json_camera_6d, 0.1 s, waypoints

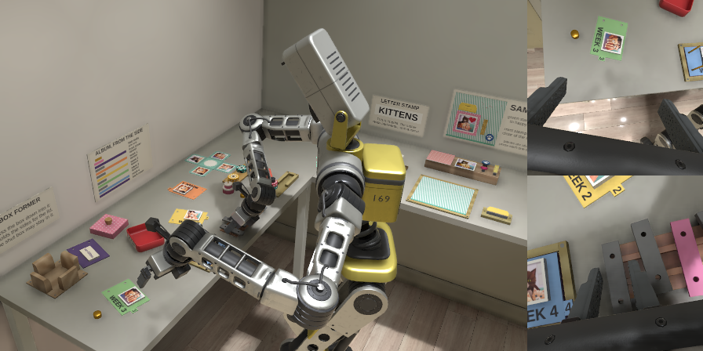R -108 172 1641, -52 55 66, 51 -42 75, 32. L -243 233 1180, -41 49 77, 73 -33 59, 110. Base. Camera 1007, 3 -86 -50
{"right": {"position": [-0.108, 0.172, 1.641], "rotation": [-0.685, -0.725, 0.064, 0.513, -0.419, 0.750], "gripper": 0.032}, "left": {"position": [-0.243, 0.233, 1.180], "rotation": [-0.542, -0.810, 0.225, 0.735, -0.327, 0.594], "gripper": 0.110}, "base": [0.000, 0.000, 0.000]}

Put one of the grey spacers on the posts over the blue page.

{"right": {"position": [-0.107, 0.172, 1.640], "rotation": [-0.686, -0.725, 0.064, 0.513, -0.419, 0.750], "gripper": 0.018}, "left": {"position": [-0.242, 0.233, 1.179], "rotation": [-0.542, -0.810, 0.224, 0.734, -0.327, 0.595], "gripper": 0.110}, "base": [0.000, 0.000, 0.000]}
